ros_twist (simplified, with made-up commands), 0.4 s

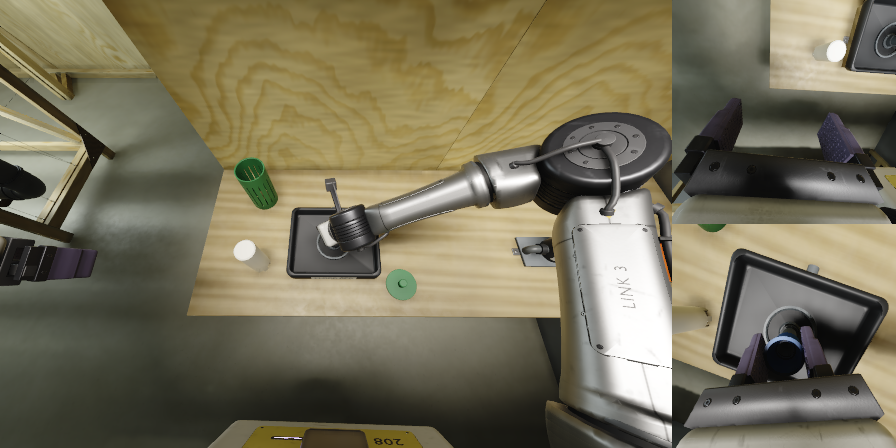R 453 16 166, 37 24 -90, 50 -86 -2, 41. L 291 407 408, 23 -4 -97, -9 -100 2, 94. Base. Head 2 66. Camera 220 2 714, 41 1 -91, 3 -100 0

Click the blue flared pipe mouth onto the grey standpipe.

right_twist: {linear: {x: -0.001, y: -0.001, z: -0.038}, angular: {x: 0.00, y: 0.00, z: 0.02}}
right_gripper: {position: 0.028}
left_twist: {linear: {x: 0.000, y: 0.000, z: 0.000}, angular: {x: 0.00, y: 0.00, z: 0.00}}
left_gripper: {position: 0.094}
cmd_vel: {linear: {x: 0.000, y: 0.000}, angular: {z: 0.000}}
head: {pan: 0.00, tilt: 0.00}
